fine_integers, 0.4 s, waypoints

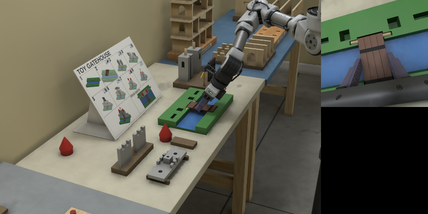R 622 213 38, 51 11 -85, 19 -98 -1, 55. Base. Camera -242 1554 839, 56 -69 -45, -79 -61 -4
62163,21336,3781,-29540,-2732,-8324,5472,0,0,0

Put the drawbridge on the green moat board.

62154,21354,3630,-29540,-2739,-8379,7171,-15,18,-1
